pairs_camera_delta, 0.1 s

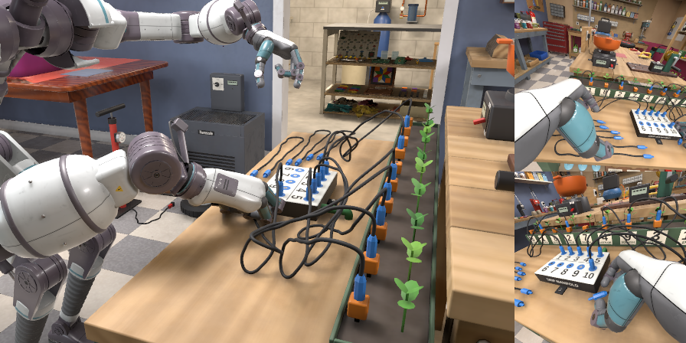R -9 84 901, 20 48 85, 96 9 -28, 16, tips 24 33 133, 25 84 136, 8 54 93. L 59 -240 1202, -6 95 -32, -100 -3 9, 50, tips 21 -9 153, 21 -106 154, 8 -54 93. Base. Camera 409, 0 -93 -37

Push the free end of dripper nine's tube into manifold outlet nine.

R: position x=+0 y=+3 z=+1 thumb thumb_x=+0 thumb_y=+0 thumb_z=+0 index index_x=+0 index_y=+0 index_z=+0 middle middle_x=+0 middle_y=+0 middle_z=+0 | L: position x=+0 y=+0 z=+0 grip=-1 thumb thumb_x=+1 thumb_y=+0 thumb_z=+0 index index_x=+0 index_y=+0 index_z=+0 middle middle_x=+0 middle_y=+0 middle_z=+0 | base forward=+0 left=+0 turn_left=+0.0
